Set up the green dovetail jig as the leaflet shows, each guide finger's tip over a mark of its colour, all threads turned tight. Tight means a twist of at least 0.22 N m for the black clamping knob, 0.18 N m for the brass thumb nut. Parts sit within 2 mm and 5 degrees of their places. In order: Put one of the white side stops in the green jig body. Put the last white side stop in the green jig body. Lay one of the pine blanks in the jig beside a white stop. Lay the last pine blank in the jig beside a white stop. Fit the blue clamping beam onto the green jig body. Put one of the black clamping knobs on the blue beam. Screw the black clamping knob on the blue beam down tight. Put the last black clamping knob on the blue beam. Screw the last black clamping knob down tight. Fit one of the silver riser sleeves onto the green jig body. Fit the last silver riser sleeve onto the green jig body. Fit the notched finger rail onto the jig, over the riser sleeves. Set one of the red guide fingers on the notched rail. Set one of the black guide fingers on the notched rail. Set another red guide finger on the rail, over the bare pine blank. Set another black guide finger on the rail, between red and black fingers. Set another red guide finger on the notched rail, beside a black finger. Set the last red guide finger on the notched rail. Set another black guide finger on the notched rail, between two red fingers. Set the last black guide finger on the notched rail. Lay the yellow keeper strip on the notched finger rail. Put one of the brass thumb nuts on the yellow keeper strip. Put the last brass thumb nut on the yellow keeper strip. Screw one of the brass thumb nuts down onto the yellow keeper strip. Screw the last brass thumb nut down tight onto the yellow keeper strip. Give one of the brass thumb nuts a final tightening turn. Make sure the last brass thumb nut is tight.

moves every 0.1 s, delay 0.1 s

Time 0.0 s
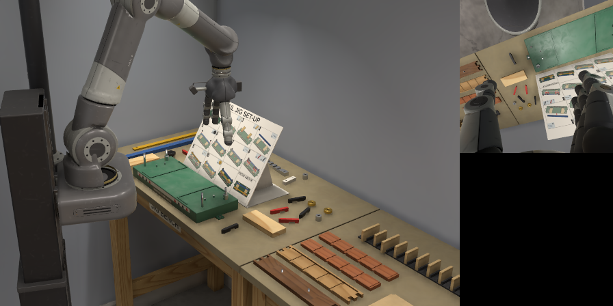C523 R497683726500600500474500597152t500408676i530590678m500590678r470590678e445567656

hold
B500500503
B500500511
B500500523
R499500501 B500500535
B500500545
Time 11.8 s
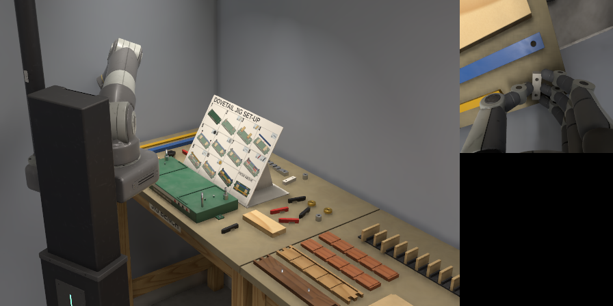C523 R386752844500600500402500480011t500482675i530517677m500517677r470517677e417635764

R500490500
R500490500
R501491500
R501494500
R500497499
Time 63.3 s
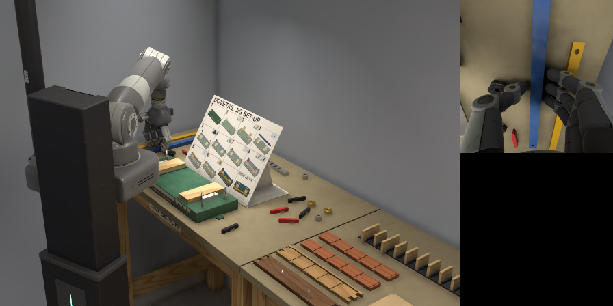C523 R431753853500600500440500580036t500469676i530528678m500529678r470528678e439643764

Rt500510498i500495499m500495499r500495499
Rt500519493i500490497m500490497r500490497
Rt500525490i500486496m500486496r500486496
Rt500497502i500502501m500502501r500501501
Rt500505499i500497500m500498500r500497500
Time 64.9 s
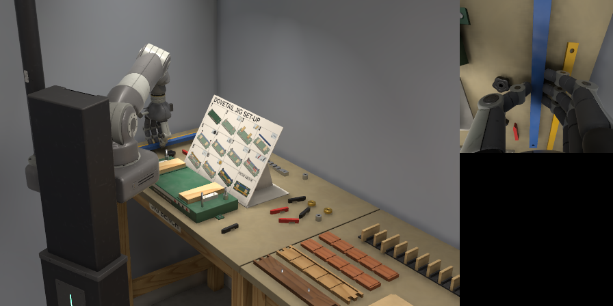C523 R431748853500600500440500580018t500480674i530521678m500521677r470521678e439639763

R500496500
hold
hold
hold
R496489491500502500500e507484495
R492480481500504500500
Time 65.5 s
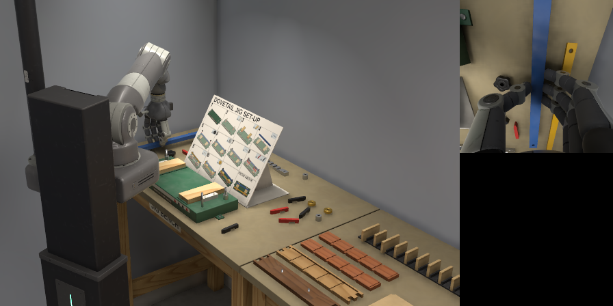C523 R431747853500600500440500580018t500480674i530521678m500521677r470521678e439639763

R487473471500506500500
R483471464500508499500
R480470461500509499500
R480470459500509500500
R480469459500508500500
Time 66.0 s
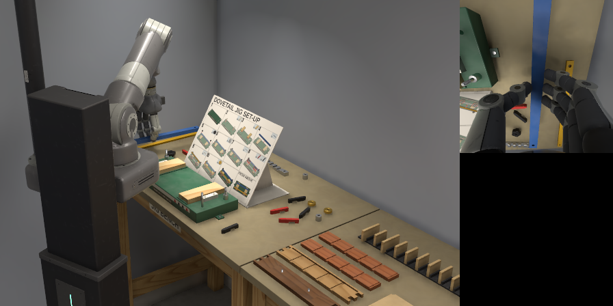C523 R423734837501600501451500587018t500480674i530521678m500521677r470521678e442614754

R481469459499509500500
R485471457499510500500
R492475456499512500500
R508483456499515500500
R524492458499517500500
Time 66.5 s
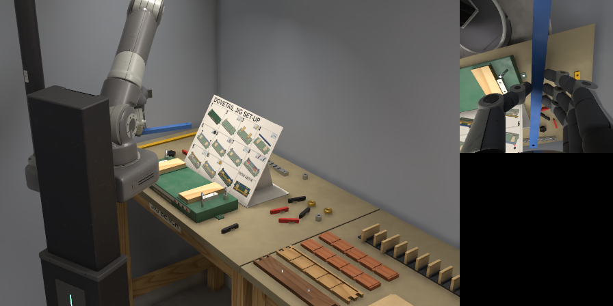C523 R414719814502600502468499595018t500480674i530521678m500521677r470521678e439590737

R535500462499519501500
R539504465499519501500e515486478
R540505467500518500500
R539505469500518500500
R535504472499518500500
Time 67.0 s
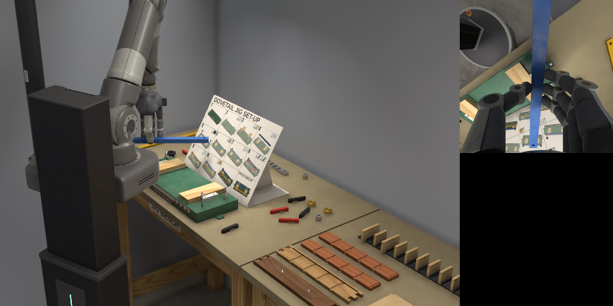C523 R433719793501600501503498600018t500480674i530521678m500521677r470521678e444579723

R531503477499519500500
R529503482500519500500
R526503484500518500500
R525502485500518500500
R525502486500518499500
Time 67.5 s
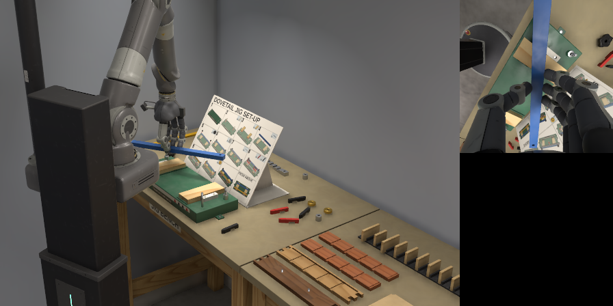C523 R450722780501600501538499592018t500480674i530521678m500521677r470521678e448576717

R524503486500518499500
R524503486500518500500
R524502487500518500500
R522502488500516500500
R518504489500513500500
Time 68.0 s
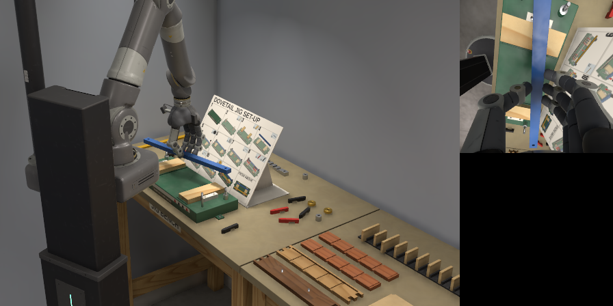C523 R464724773501600501568499573018t500480674i530521678m500521677r470521678e450576714

R514506491500511500500
R510507494500507499500
R505508497500504499500
R502508499
R501507500
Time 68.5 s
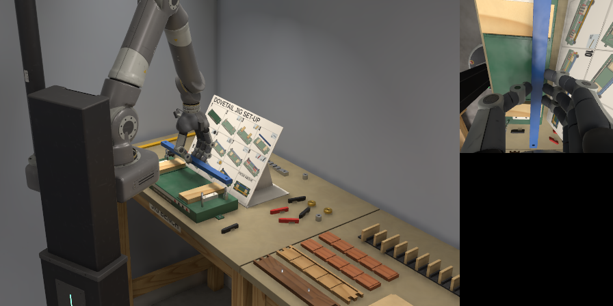C523 R471728769502600500580498560018t500480674i530521678m500521677r470521678e453577715

R500504500
R500500499501500500500
hold
R500498500
hold
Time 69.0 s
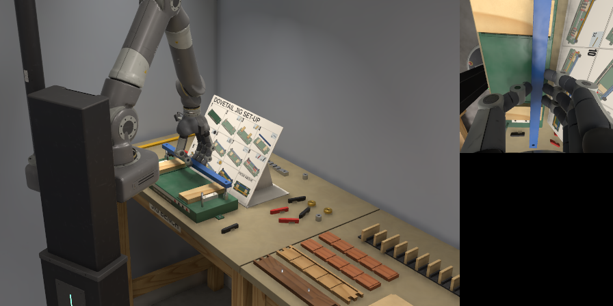C523 R471730769502600501580498560018t500480674i530521678m500521677r470521678e454578716

hold
R499500500
R499501501
R499502501
R500502501
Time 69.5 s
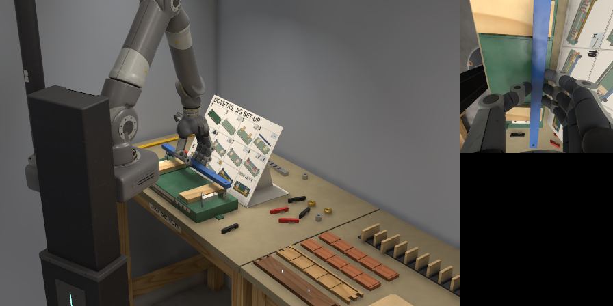C523 R471731769502600501580498560018t500480674i530521678m500521677r470521678e454579717

R500502500
R500502499
hold
hold
hold
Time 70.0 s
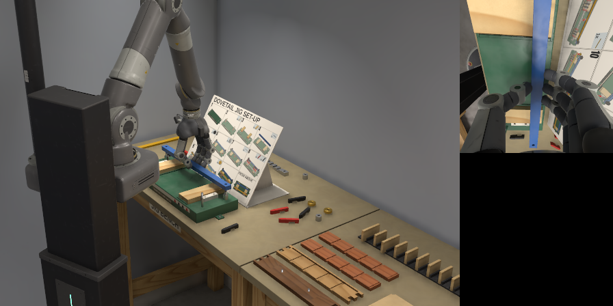C523 R471733769502600501580498560018t500480674i530521678m500521677r470521678e454580718

R500506500
R500513500
R500513500
R500510500501500499500
hold
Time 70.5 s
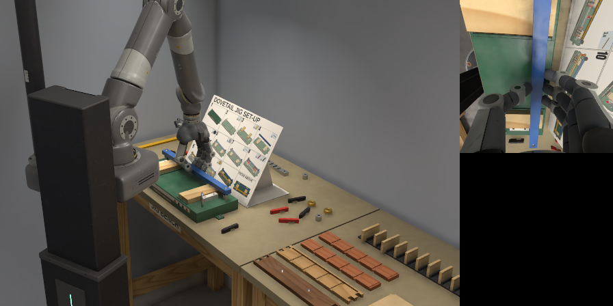C523 R471737769502600501580498560018t500480674i530521678m500521677r470521678e455582721

hold
R500501500
hold
R500502500t500516494i500490497m500491497r500490497
Rt500505498i500497499m500497499r500497499
Rt500499500i500501500m500501500r500501500
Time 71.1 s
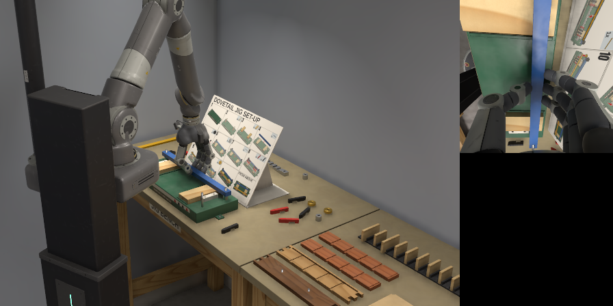C523 R471738769503600502580497560019t500479675i530522678m500522677r470521678e455583722

Rt500498500i500502500m500502500r500502500
Rt500497500i500503500m500503500r500503500
Rt500496500i500504500m500504500r500504500
Rt500486500i500511500m500511500r500511500
Rt500488501m500509500
hold
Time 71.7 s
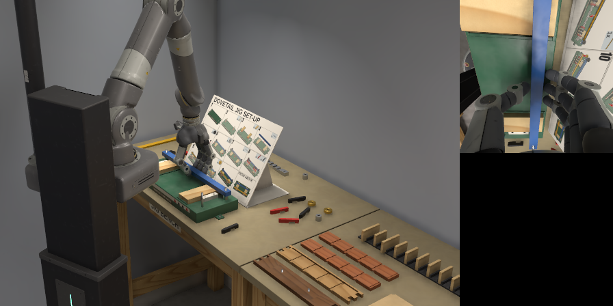C523 R471739769503600502580497560032t500473675i530528678m500528678r470528678e455583723

Rt500496501
hold
R500499500m500501500
R500497500t500499500
R499491500499499500500
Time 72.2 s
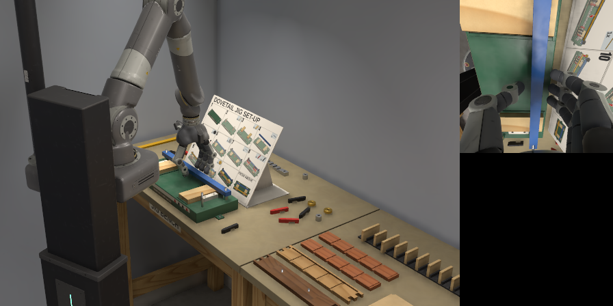C523 R471738769503600502580497560047t500464676i530534678m500534678r470534678e455583723

R497484503499496500500
R490481513500486500500
R482484524499475500500
R476489533499467500500e502505505
R472493538499461500500
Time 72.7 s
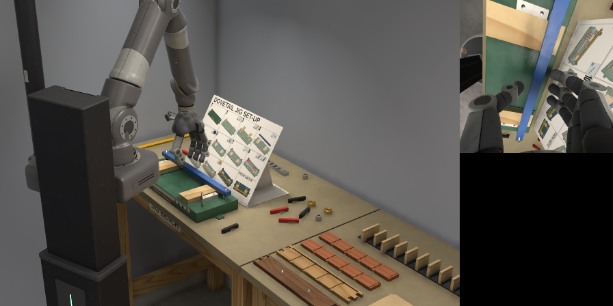C523 R465730777503600501560497580048t500464676i530535678m500534678r470534678e453580720

R474496540499458500500
R475498541499458500500
R477499543499458500500
R480500543499458501500
R484503545499458501500
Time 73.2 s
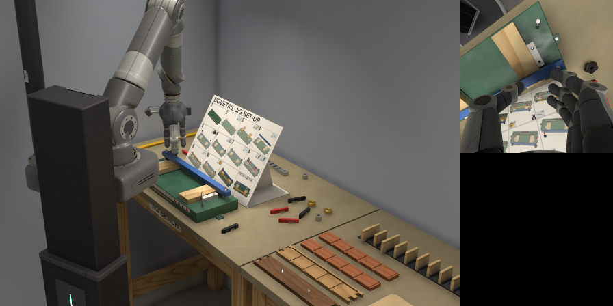C523 R451729800502600500484500599048t500463676i530535678m500534678r470534678e455588729

R487507546500458500500
R489512545500460500500
R492516544500461501500
R495519542501463501500
R498520538501467500500
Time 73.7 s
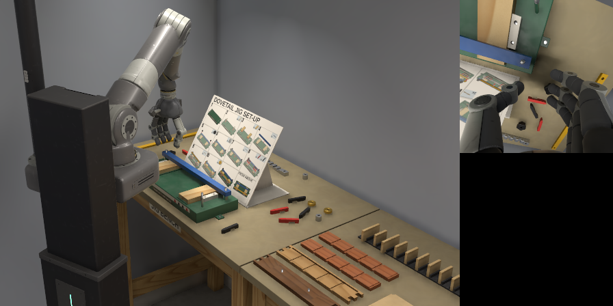C523 R444735825500600499419501558048t500463676i530535678m500534678r470534678e458607744

R498519531501473500500
R498518524501480500500
R499516515501487500500
R500514507501494500500
R500508502501498500500
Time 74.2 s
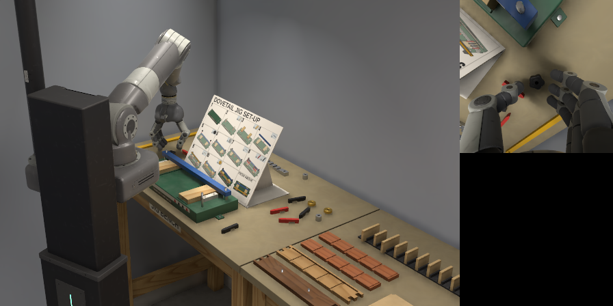C523 R443745838500600499402500522048t500463676i530535678m500534678r470534678e457626754

hold
R500499500
hold
R500501500
R500506500500502500500
R500511500500503500500
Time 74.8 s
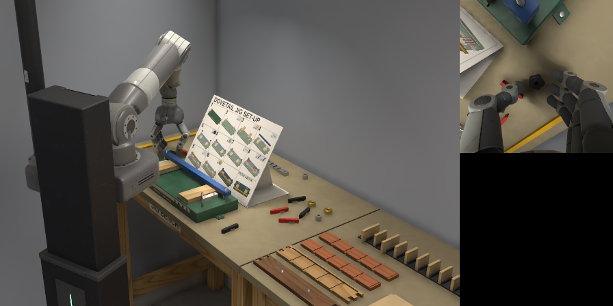C523 R443746839500600500402500521048t500463676i530535678m500534678r470534678e457627755

R500512500
R500510500
R500507500
R500505500
R500503500
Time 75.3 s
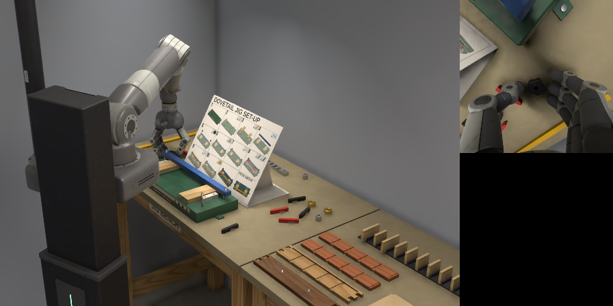C523 R443752839500600500403500523048t500463676i530535678m500534678r470534678e456631756

hold
hold
Rt500504500i500496500m500497500r500496500
Rt500511500i500489500m500489500r500489500
Rt500506499i500497500m500498500r500497500
Rt500502500i500498500m500499500r500498500
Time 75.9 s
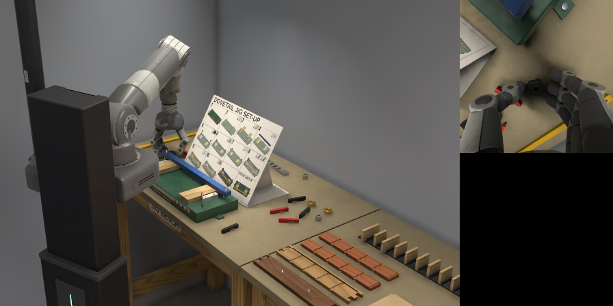C523 R443753839500600500403500523040t500467676i530530678m500531678r470530678e456631756

Rt500504500i500496500m500496500r500496500
Rm500496500
Rm500496500
Rt500507498i500498499m500497499r500498499
Rt500515495i500494498m500492498r500494498
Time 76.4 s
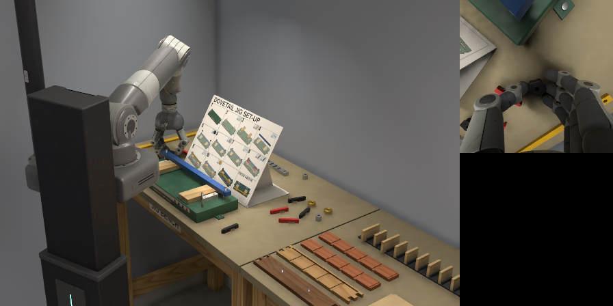C523 R443753839500600500403500523032t500472676i530524678m500528678r470524678e456631756

Rt500518493i500492497m500489497r500492497
Rt500514495i500495499m500489497r500495499
R500497499t500511496i500497499m500486496r500496499
R500494499t500507498i500499500m500487497r500499500
R501491500t500505499i500501501m500488497r500501501
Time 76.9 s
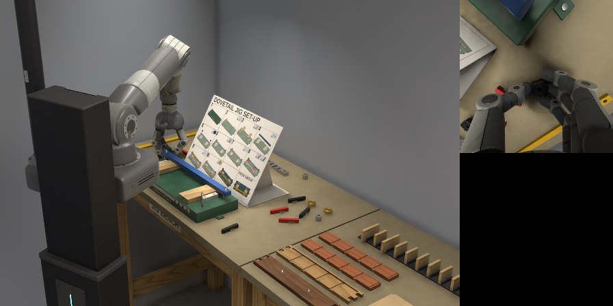C523 R443752839500600500403500523030t500478674i530517676m500531679r470517676e456631756

R500491500t500503500i500502501r500502501
R500491501t500502500i500502501m500489498r500503501
R500492500t500502500i500503501m500491498
R500494500t500501500i500503501r500503501e503498498
R500497500t500501500i500503501m500493499r500503501
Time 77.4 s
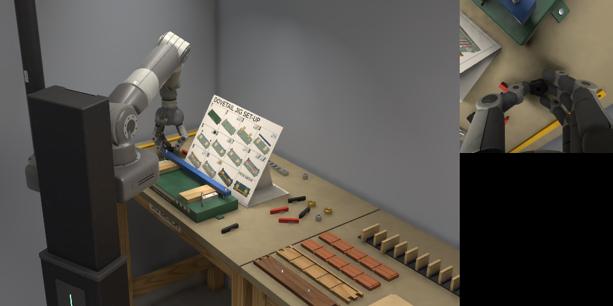C523 R443747839500600500403500523031t500476676i530519677m500530679r470519677e456628755

R500499500t500500499m500494499
Ri500502501
Rt500501499r500502500
Rt500503499m500494498r500501500
R499498499500499500500t500506499i500498499m500493498r500499500
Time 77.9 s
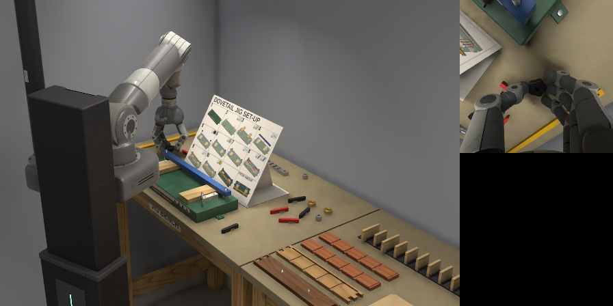C523 R443747839500600500403500523032t500473676i530523678m500528679r470522678e457628755

R495492493500493500500t500508498i500497499m500492498r500497499
R490486485500485500500t500508498
R485481477500477501500
R483478471500470502500t500506499m500493498
R489475466500464502500t500504499i500501500r500500501
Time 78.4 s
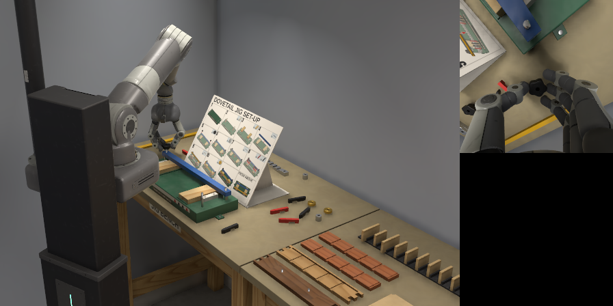C523 R439741833499600500400499501031t500475676i530520677m500528679r470520677e459620751

R497474463499462501500t500503499m500493498r500501501
R506476466499466501500t500502499i500502500m500494498
R512481471499471502500t500501499r500502500e521483475
R514487477499476502500m500495499e520490479
R513493482499481501500t500504499m500494499r500501500
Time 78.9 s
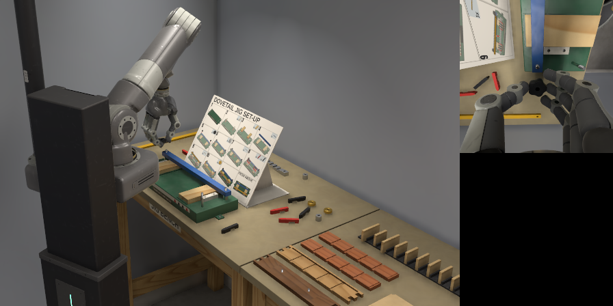C523 R439728814497600499420497440031t500473676i530522677m500528678r470521678e467605737

R508500488499488501500t500507499i500499500m500493499r500498500
R504505494500494501500t500510497i500497499m500491497r500497499
R502508498t500509497m500491497
R501508500t500506498i500499500m500492498
Rt500504499m500492498r500500501
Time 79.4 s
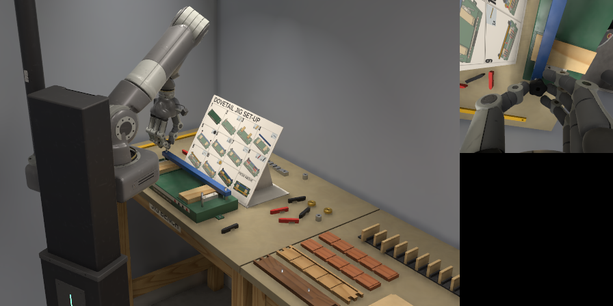C523 R443729809496600498434496425030t500475675i530520677m500529679r470520677e472604733

R499501500t500503499
Ri500501500m500493498r500501500
Rt500502500r500501500
Rt500502500i500502501
R501501500
